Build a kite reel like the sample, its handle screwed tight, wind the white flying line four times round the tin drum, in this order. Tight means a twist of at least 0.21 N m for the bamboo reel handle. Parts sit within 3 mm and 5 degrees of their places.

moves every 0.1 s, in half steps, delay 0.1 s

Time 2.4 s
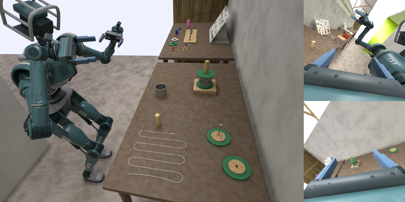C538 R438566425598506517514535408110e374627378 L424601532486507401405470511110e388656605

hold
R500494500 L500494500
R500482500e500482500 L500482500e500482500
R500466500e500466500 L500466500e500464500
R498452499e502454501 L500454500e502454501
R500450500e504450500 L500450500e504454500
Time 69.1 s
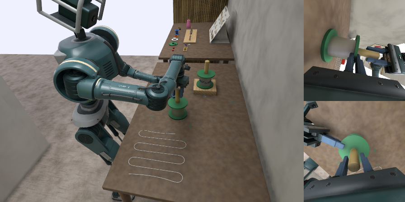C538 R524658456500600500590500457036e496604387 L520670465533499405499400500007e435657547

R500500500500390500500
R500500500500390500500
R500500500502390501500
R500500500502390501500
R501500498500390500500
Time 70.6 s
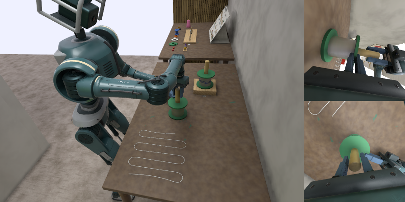C538 R524657456500600500418500557036e497598386 L520670465533499405499400500007e435657547

R500500500500500500478
hold
hold
hold
R503500499500508500500
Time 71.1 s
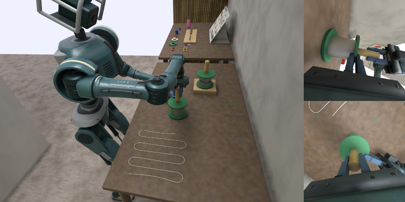C538 R524657456500600500417500555027e497598386 L520670465533499405499400500007e435657547

R503500499500546500500
R503502499500588500500
R501502498500608500500e498516499
R501502498500612500500
R503502499500612500500
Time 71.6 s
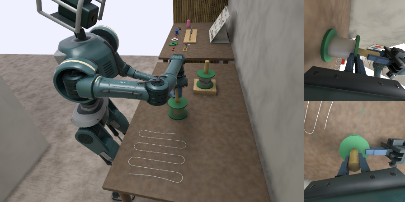C538 R524657456500600500457500590027e497599386 L520670465533499405500400500007e435658547

R503502499500612500500
R503502499498612499500
R501502498498612499500
R501502498498612499500
R501502498498610499500
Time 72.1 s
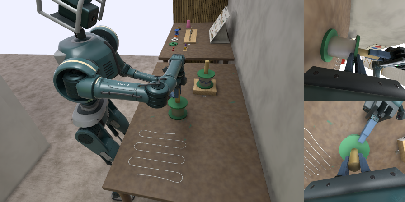C538 R524657456500600500557500582027e497602386 L520670465533499405500400500007e435658547

R501502498497610501500
R501502498497610501500
R501502498497612501500
R501502498499612502500
R501502498499610502500
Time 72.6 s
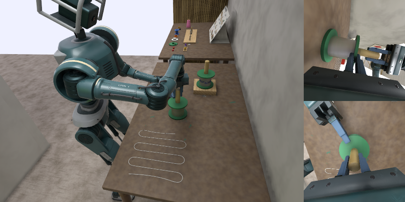C538 R524657456500600501600500492027e496604386 L520670465533499406500400500007e435658547

R500502500499612502500
R500502500499612502500
R500502500499610502500
R500502500499610502500
R500502500499610502500e495520504
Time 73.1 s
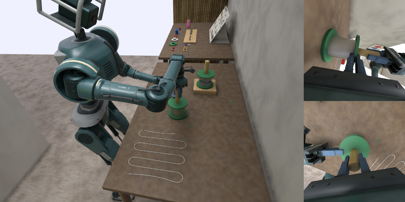C538 R524658456501600500543500410027e496607386 L520670465533499406500400500007e435658547

R500502500499610502500
R500502500499610502500
R500502500499612502500
R500502500499612502500
R500502500501612503500
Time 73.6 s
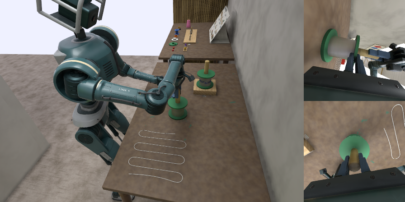C538 R524658456501600500444500417027e495611388 L520670465533499405500400500007e435658547

R500502500502612501500
R500502500500610500500
R500502500499602502500
R500502500500564500500
hold
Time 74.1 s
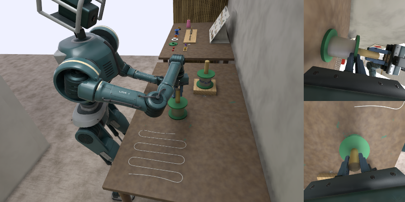C538 R524658456501600500400501505027e494616389 L520670465533499405499400500007e435658547

hold
hold
R500502500502500501510
R500502500502500501509
hold
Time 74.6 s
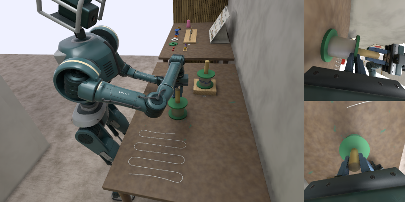C538 R524658456500600500401500515032e493616389 L520670465533499405499400500007e435658547

hold
R502500501500474500500
R502500501500432500500
R500500500500402500500
R501498498500390500500
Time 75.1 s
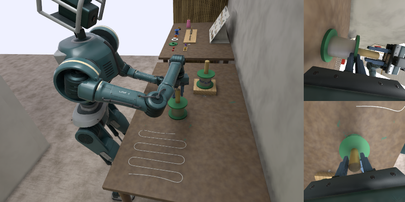C538 R524658456500600500402500482036e494615389 L520670465533499405499400500007e435658547

R501500498500390500500
R500500500500390500500
R500500500502388501500
R500500500502390501500
R502500501500390500500
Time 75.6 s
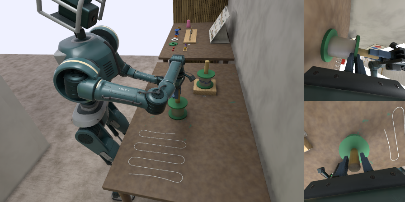C538 R524658456500600500467500406036e495610387 L520670465533499405499400500007e435658547

R502500501500388500500
R500498500502390501500
R500500500502390501500
R500500500501388498500
R500500500500390500500
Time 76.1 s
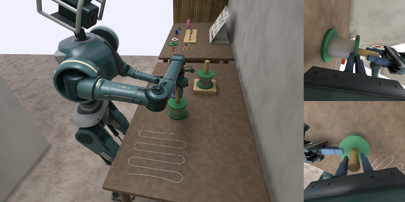C538 R524658456500600500565500424036e496606387 L520670465533499405499400500007e435658547

R500500500502390501500
R502500501502388501500
R500500500500388500500
R500500500500390500500
R500502500502390501500
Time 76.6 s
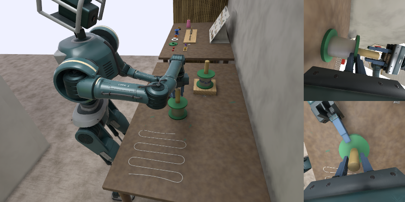C538 R524658456500600500598500518036e497603386 L520670465533499405499400500007e435658547

R500500500502390501500
R500500500500390500500
R500500500500388500500
R500500500500388500500
R502500501502390501500
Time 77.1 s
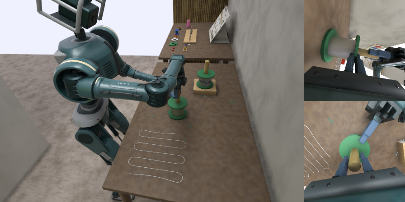C538 R524658456500600500534500594036e497600386 L520670465533499405499400500007e435658547

R502500501502390501500
R500500500500388500500
R500500500500388500500
R500500500500390500500
R500500500500416500500
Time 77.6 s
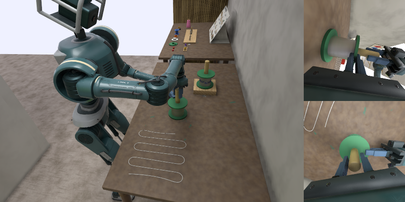C538 R524658456500600500435500576036e497598386 L520670465533499405499400500007e435658547

R500500500500460500500
R500500500500490500500
hold
R501500498500500500478
hold
hold
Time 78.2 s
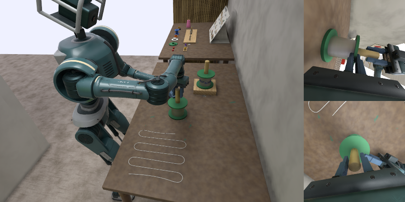C538 R524658456500600500416500555036e497598386 L520670465533499405499400500007e435658547

hold
hold
hold
hold
hold
R503502499500526500500
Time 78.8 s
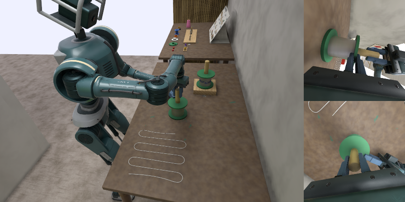C538 R524658456500600500417500555027e497598386 L520670465533499405499400500007e435658547

R503502499500568500500
R503502499500598500500
R503502499500612500500
R503502499500614500500e498514499
R503502499500612500500
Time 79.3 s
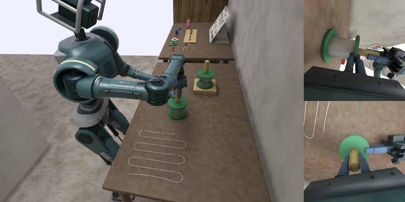C538 R524658456500600500466500594027e497599386 L520670465533499405500400500007e435658547

R503502499500612500500
R501502498498612499500
R501502498498612499500
R501502498499612502500
R501502498499612502500
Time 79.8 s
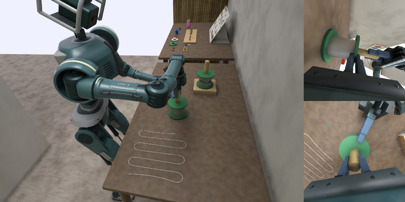C538 R524658456500600500565499576027e497601386 L520670465533499405499400500007e435658547

R501502498499612502500
R501502498499610502500
R501502498499610502500
R501502498499610502500
R501502498499612502500e496518502
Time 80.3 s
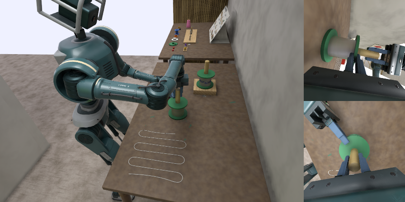C538 R524658456501600500598500482027e496604386 L520670465533500405500400500007e435658547

R501502498499612502500
R501502498499612502500
R500502500499610502500
R500502500499612502500
R500502500499614502500
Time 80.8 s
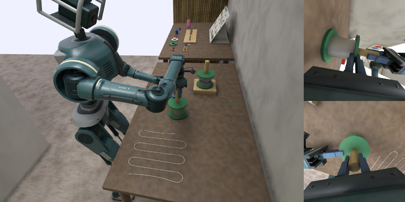C538 R524658456501600500535500406027e496607387 L520670465533500405499400500007e435657547

R500502500499614502500
R500502500499612502500
R500502500500614500500
R500502500498614499500
R500502500498614499500
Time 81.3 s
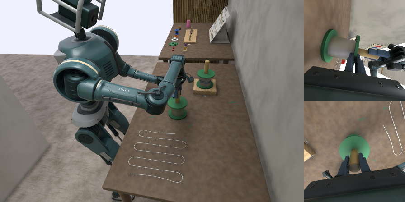C538 R524658456500600500436500423027e495611387 L520670465532500405499400500007e435657547

R501502503500612500500 L500502500
R501502503500612500500
R502502501500588500500e495522508
R502502501500544500500
hold
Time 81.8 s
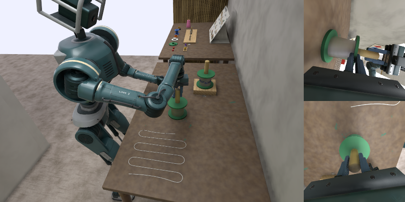C538 R524658456500600500400500509028e493616389 L520670465532500405500400500007e435657547

hold
R503502502500502500519
hold
hold
R500500500
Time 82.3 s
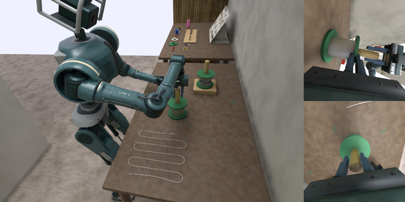C538 R524658456500600500401500515039e493617389 L520670465532500405499400500007e435658548

R500500500500494500500
R500500500500472500500
R500500500500444500500
R500500500500416500500
R500498500500398500500
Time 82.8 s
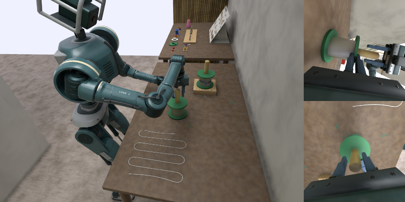C538 R524658456500600500400500493046e494615389 L520670465532500405499400500007e435658548

R500500500502392501500
R500500500502390501500
R501500498500390500500
R500500500500390500500
R500500500502390501500
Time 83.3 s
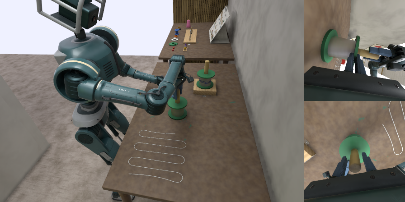C538 R524658456500600500452500412046e495611387 L520670465532500405499400500007e435658548

R500500500502392501500
R503500499501406498500
R500500500500428500500 L500502500500500500523
R500500500500460500500
hold
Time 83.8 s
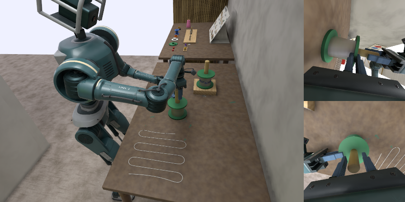C538 R524658456500600500539500408046e496607387 L520671465532500405499400500013e435658547

R500500500
R500498500 L499500502
R500486500 L497500512
R500468500 L492498528
R500444500 L483498544
